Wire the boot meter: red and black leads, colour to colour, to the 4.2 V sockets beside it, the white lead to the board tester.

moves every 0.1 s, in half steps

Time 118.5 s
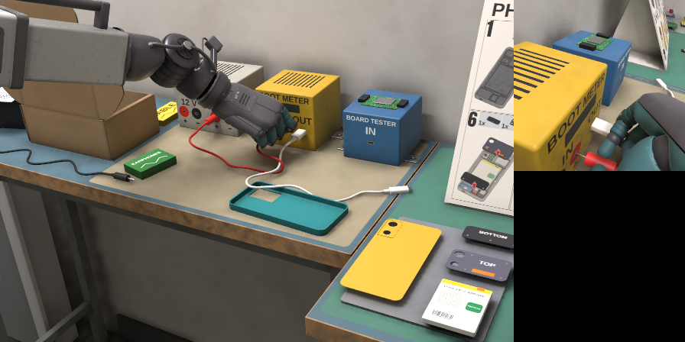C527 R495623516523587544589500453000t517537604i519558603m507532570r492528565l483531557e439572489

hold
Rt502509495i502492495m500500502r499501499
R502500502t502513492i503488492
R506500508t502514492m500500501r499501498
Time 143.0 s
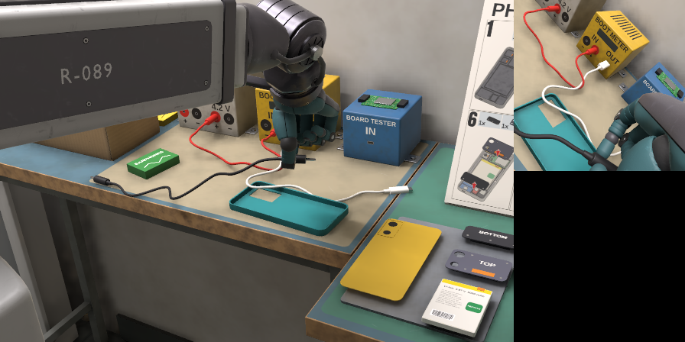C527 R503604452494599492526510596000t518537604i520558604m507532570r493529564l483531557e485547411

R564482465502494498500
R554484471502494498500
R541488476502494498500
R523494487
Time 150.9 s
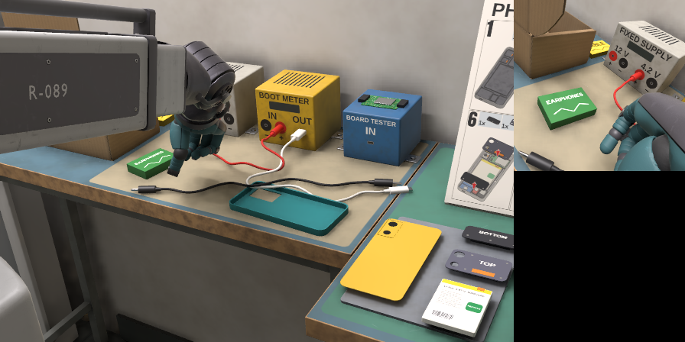C527 R454619485466594501511503599007t518529604i518566605m506536586r492531578l482532571e463564434

R452530505506496508500
R470522504504498506500
R488510501502498502500
hold
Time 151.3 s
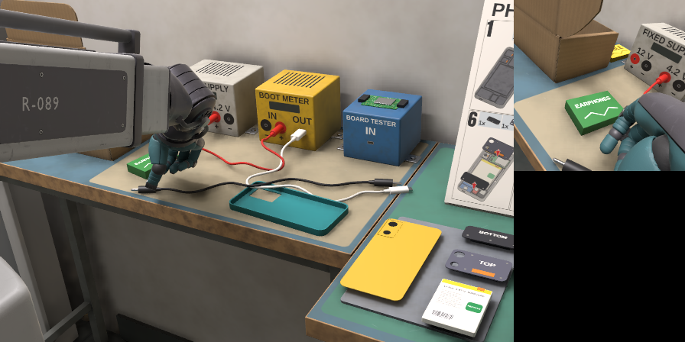C527 R446624486462593503509501600007t518529604i518566605m506536586r492531578l482532571e458569434

R502500500
hold
R498508500
R490518497
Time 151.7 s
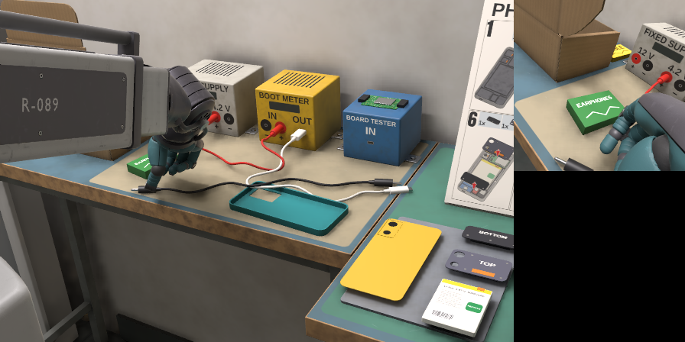C527 R446624485463593503509500600007t518529604i518566605m506536586r492531578l482532571e458569434

R486526497
R488528497
R496524500
R500520500
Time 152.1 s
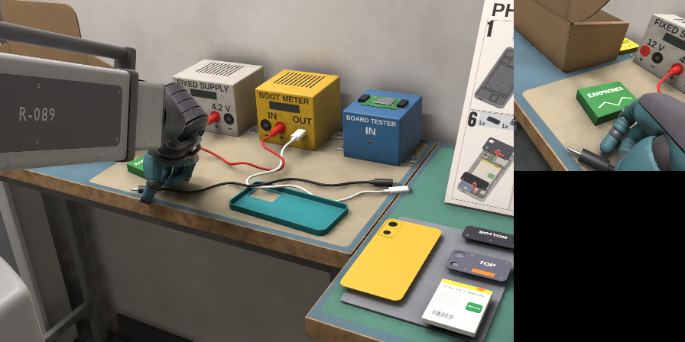C527 R444630485463593503509500600007t518529604i518566605m506536586r492531578l482532571e456574434

R502514500
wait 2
Rt500503500i500497500
Rt499505500i500496500
hold
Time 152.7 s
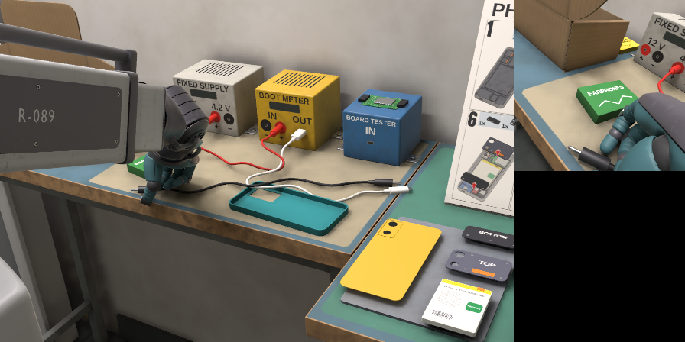C527 R444631485463593503509500600004t518531604i518564604m506536586r492531578l482532571e456575434

Ri500496500
Ri500496500
hold
Rt499503501i500496500
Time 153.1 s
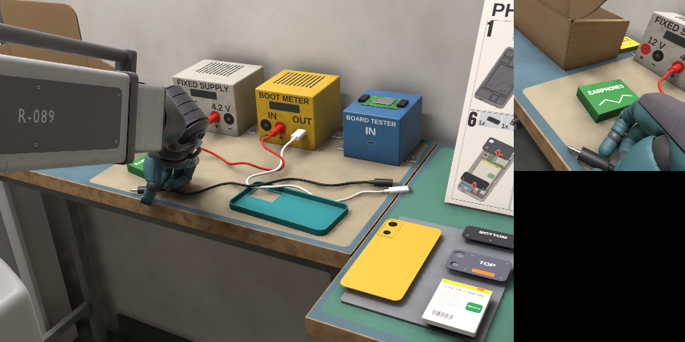C527 R444631485463593503509500600001t518532603i519561604m506536586r492531578l482532571e456575434

Rt499504501i500496500
Ri501496500
Rt499504500i501496499
Rt499501500i500499499
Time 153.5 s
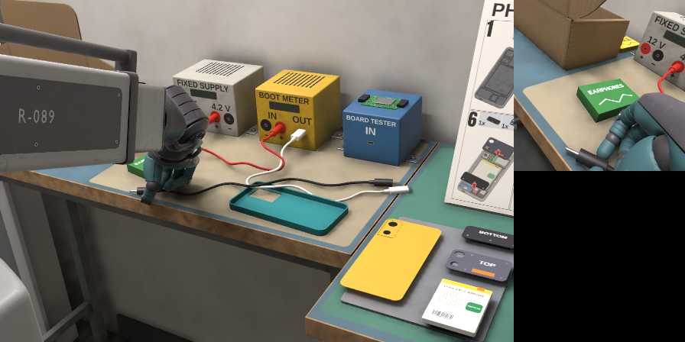C527 R444631485463593503509501600000t519534604i519557604m506536586r492531578l482532571e456575434

Rt499504498i500496497m500499498r500499497l501500498
Rt499507497i501494496m500498496r500499496l502499496
Ri501493496m500498496r500499496
R502502504m500498496r500499496l502499496
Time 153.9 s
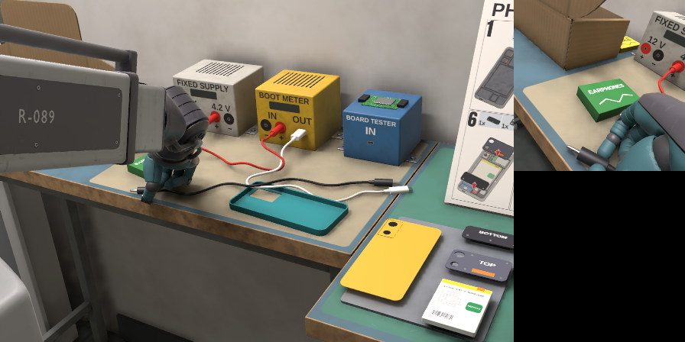C527 R444631485463593503509500600000t519536603i519557603m507534583r492530575l483531567e456575434

R502496504m500498496r500499496l501499496
R502488502m500499496r500499496l501499496
R502480500t499504497i501494496m500499496r500499496l501499496
R502482500t500501498i501496498m500499496r500499496l501500497
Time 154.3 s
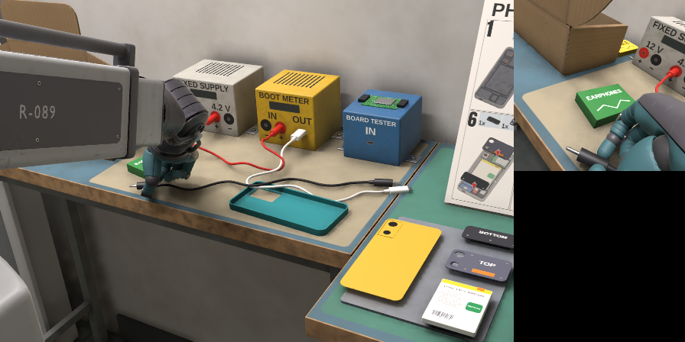C527 R444628485463593503509500600000t518536604i519558604m507533578r492529571l484530562e456573434

Rt500500498i501497498m500499496r500499496
Rm500500496r500500496
R502500500l500501499
Rl500501500
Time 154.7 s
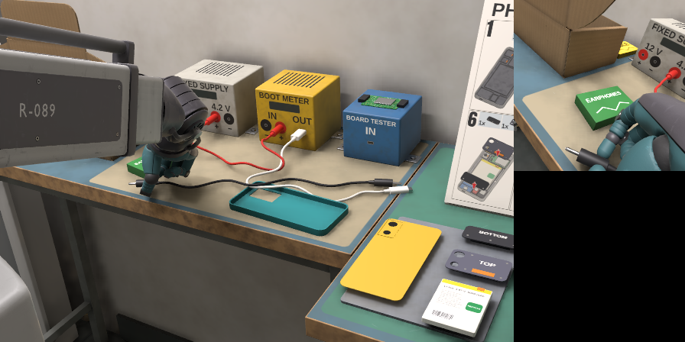C527 R444627485463593503509500600000t519535603i519558603m507533574r492529568l483530559e456572434

R504492502500506502500t500503499i501495498m500500498r499500497l500501500
R506478508498514506500m500500498r499500497l500500499
R507464514496522508500t500505498i501494497m500500497r500500496
R509454521495528512500
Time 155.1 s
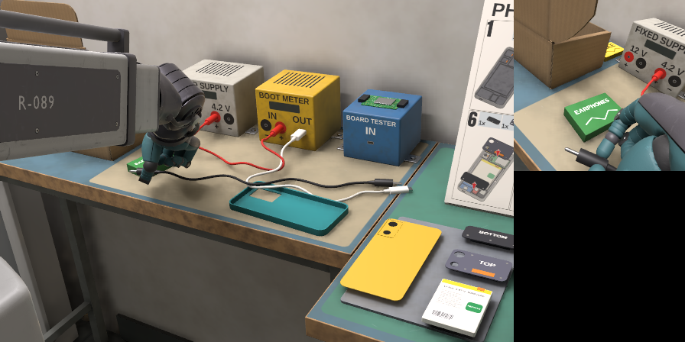C527 R444622487459591506521503598000t519536604i520558604m507533571r492529565l483531558e455568434

R509446523493532514500t500505497i501493496r500500497l501500500
R511442523493534514500t500506496i501492495
R511444523493536514500t500507495i501491494m500500499
R511450523493536514500t500509495i501490494
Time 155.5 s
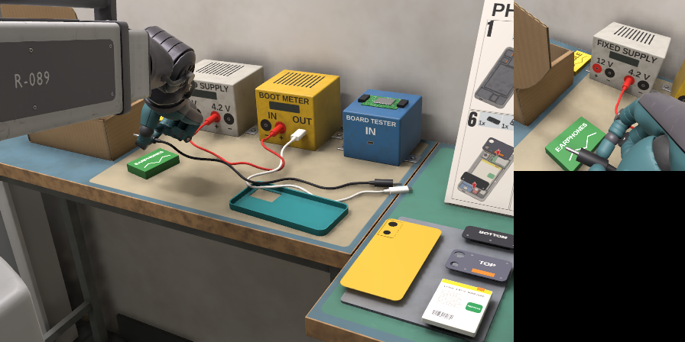C527 R446611492453588511541510591000t519536604i520557604m507533570r492529564l483530557e454559436

R513458523493536514500t501510494i502489493l501500500
R513470521493534514500t501511493i502488493
R513486521493534514500
R513498521493536514500
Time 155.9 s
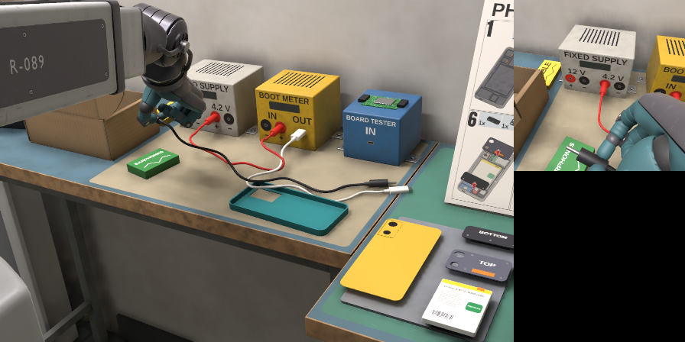C527 R448604497448583521563521574000t519536604i519557603m507533570r492529564l483530557e452553440

R515502521493536514500
R515504519493536512500t501509493i502491494
R515504519493536512500t501508494i502492495
R513504521493534514500t500504496i501495497
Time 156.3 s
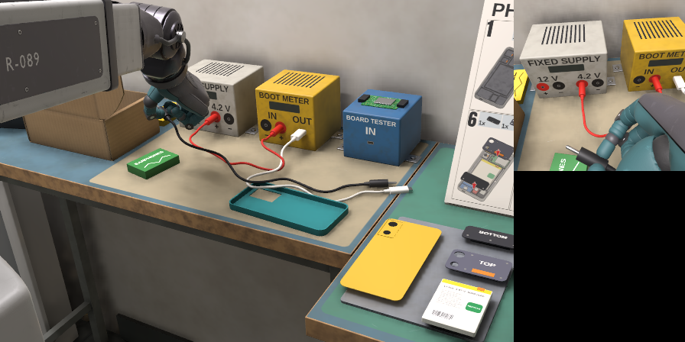C527 R451605502447579531578531554000t519537604i520557604m507533570r492529564l483530557e451553444

R513504521493534514500t500504497
R513504519493536514500
R515504519493536514500
R515504521493536514500
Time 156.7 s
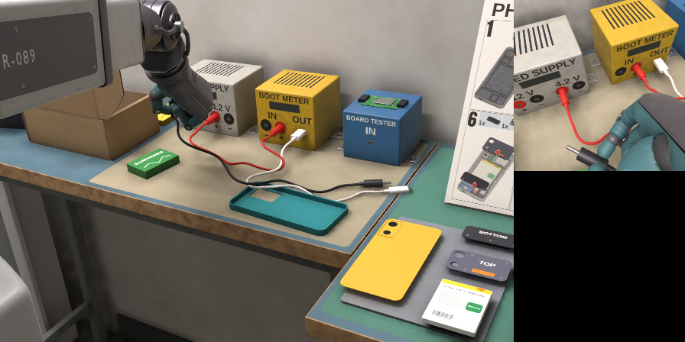C527 R453606505448576539585540534000t519537604i519558604m507533570r492529564l483530557e450553449

R513504521493534512500
R513504519493534514500
R513506519493536514500
R513508521491536514500
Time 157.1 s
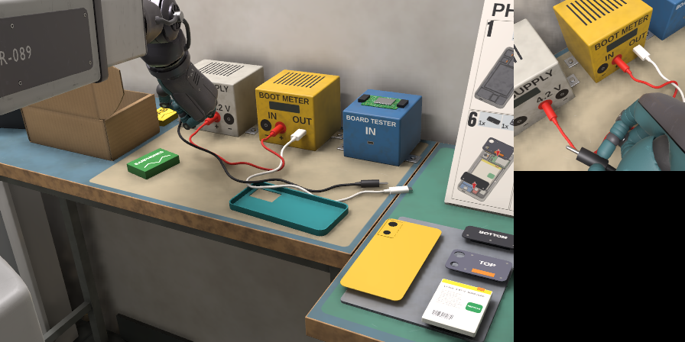C527 R456607511453573549586551506000t519537604i519558604m507533570r492529564l483530557e450552456

R513514521491534514500
R515522521493534514500
R517532521493536514500
R519540521493536512500
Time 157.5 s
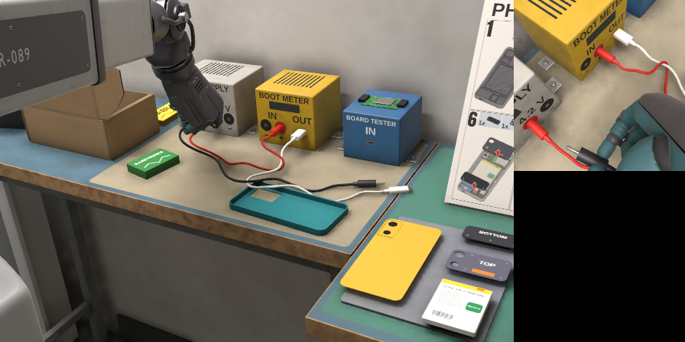C527 R459612515460572557578559481000t519537604i519558604m507533570r492529564l483530557e451555464

R519544519493534512500i501494497
R517544519493530512500
R515538517493526512500
R511530513496522508500
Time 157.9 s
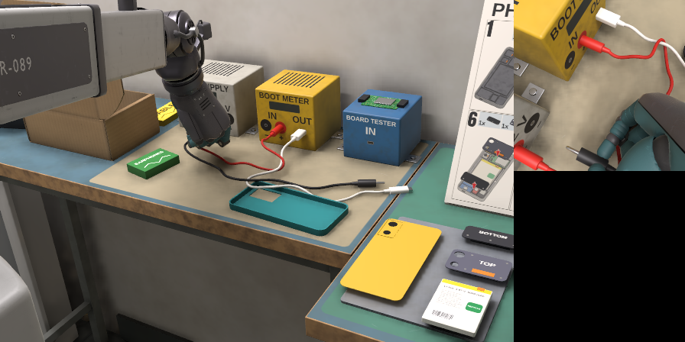C527 R462620519466571561569563464000t519537604i519558604m507533570r492529564l483530557e453562472

R508518508498514506500
R504508504
R504502500500502500500
hold
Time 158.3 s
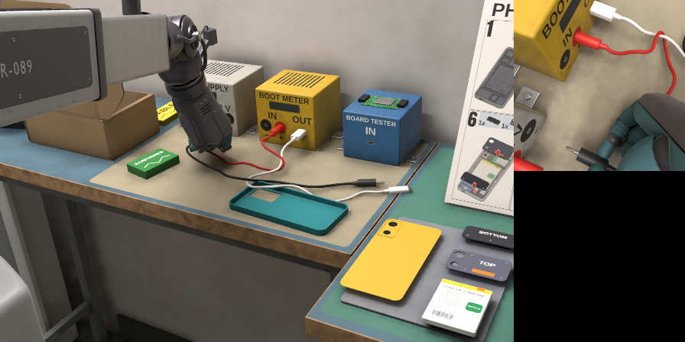C527 R463623520469571563565564459000t519537604i519558604m507533570r492529564l483530557e453564474

hold
R511496515
R520496529
R522496531
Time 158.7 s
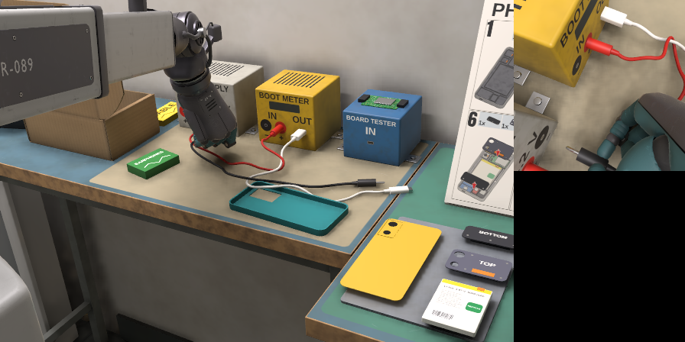C527 R466623524469571563565564459000t519537604i519558604m507533570r492529564l483530557e455563477

R519498525
R511498515
hold
hold
hold
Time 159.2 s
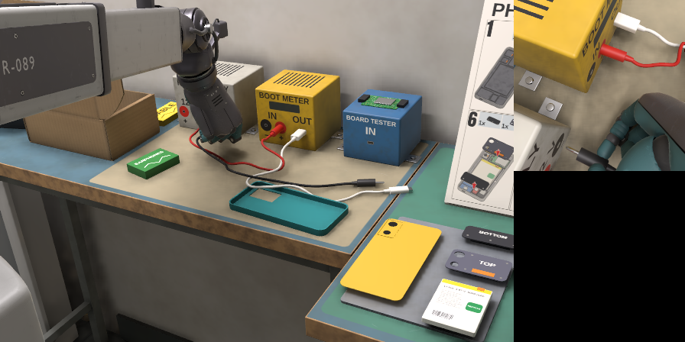C527 R467622527469571563565564459000t519537604i519558604m507533570r492529564l483530557e457563480

R504500504
R508500508
R509500511
R507500510
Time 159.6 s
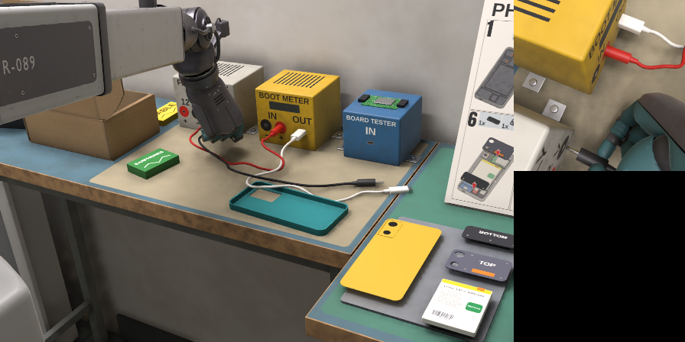C527 R468622528469571563565564459000t519537604i519558604m507533570r492529564l483530557e458563482

hold
hold
hold
R504500500t500508495i502491495m500500501l500501502
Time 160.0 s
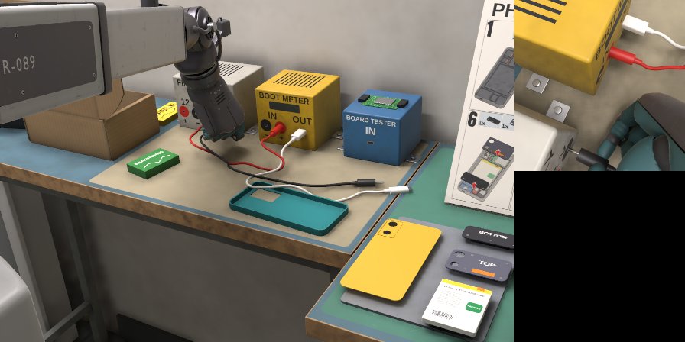C527 R469622529469571563565564459000t519537604i519558604m507533570r492529564l483530557e458563483

R506502500t501512492i503487492
R508502504l501500501
R509500511t501513491i502486491l501500500
R511500515t502516489i503484490
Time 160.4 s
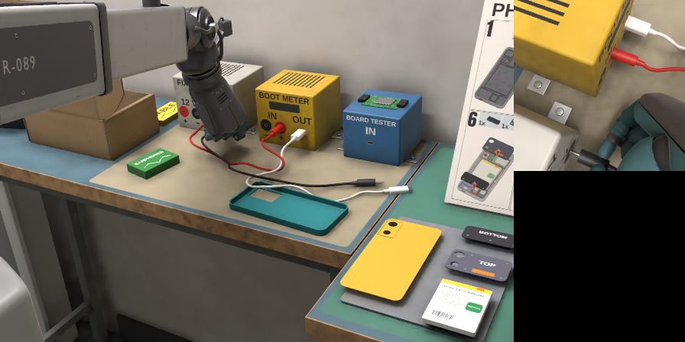C527 R469623530469571563565564459000t518537604i519557604m507532570r492529564l483531557e459564483

R513500517t503519486i504482487
R513500519t504521483i504481485m500500499
R513500519t505524480i505480483
R507500510t505526477i505478481
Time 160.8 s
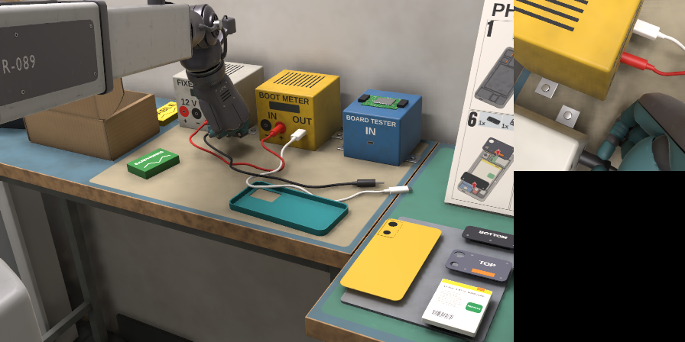C527 R471622532469571563565564459000t516537604i519556603m507533570r492529564l483531557e460564486

R506502504t505526478i506477478
R504502504
hold
hold
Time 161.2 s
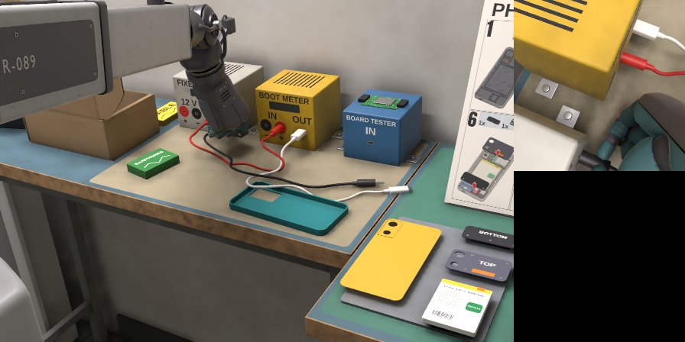C527 R471622532469571563565564459000t516537605i519556603m507533570r492529564l483531557e460564486

Rt503515490i503486490
Rt500499500i500499500r500500499l500500499
Ri500501500r500500499l500500499
Rt500499500r500500501l500500501
Rt501499499i500501500r500500501l500500501
Ri500501500
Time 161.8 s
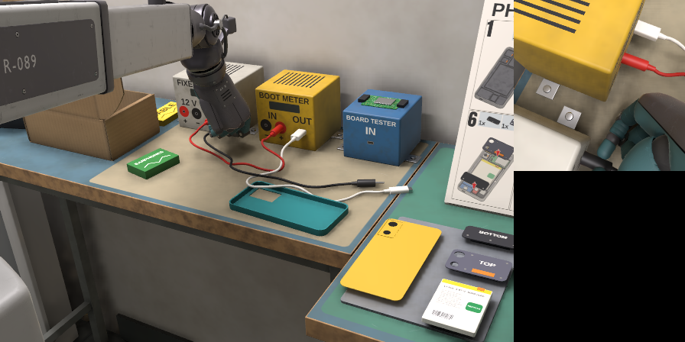C527 R471622532469571563565564459000t516535605i519558604m507533570r492529564l482531557e460563486

Rt500495499i499505501m500500501
Rt500492500i498509502m500500503r499501505l500500506
Rt501492500m500502511r499501506l500500509
Rt501498500i499503501m500501507l501500508
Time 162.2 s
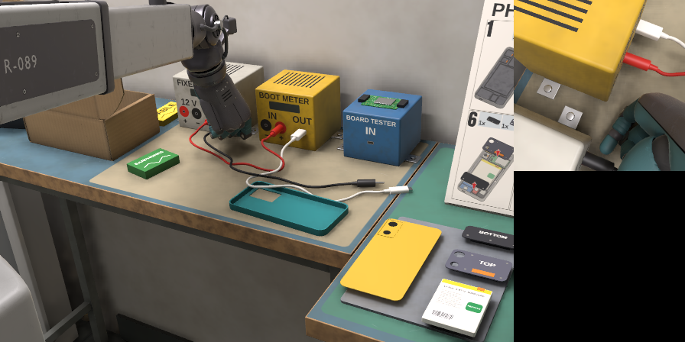C527 R471623532469571563565564459007t516527604i518566605m507533576r492529570l482530563e460564486

R505492490t501502500m499503511r500502508l500501507
R505478474l500502504
R510460460498504500500i500499499m500502507r500501504l500502504
R515446451492510498500m500501503r500500502l500501503
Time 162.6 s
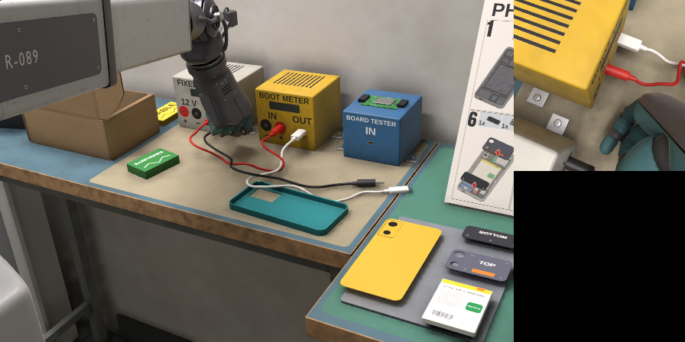C527 R473617526471572563564564457006t517530604i518565605m506535585r492531577l482532568e461560482

R527446449486516495500m500501503
R541462450482522493500
R551478453480526491500
R555492453478528491500l501500501
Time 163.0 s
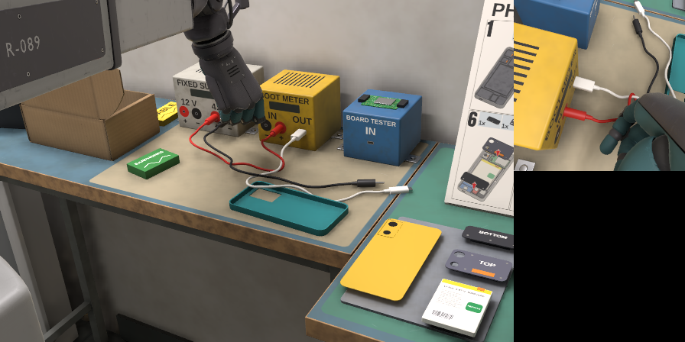C527 R481610515484581556559554439005t517530604i518565605m506536587r492531578l482532570e463551478

R557498453478530491500
R559498451478530491500
R557500451478528491500
R557500451479528489500
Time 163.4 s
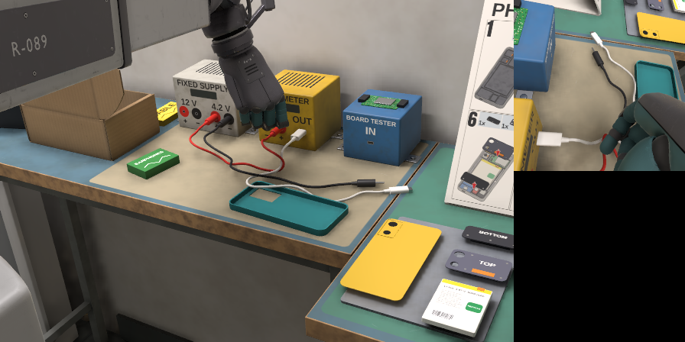C527 R492610506498588547549541423005t517530604i518565605m506536587r492531578l482532570e469550478

R557500453479530489500
R557502453478530491500
R557502453478528491500
R559502453478528491500
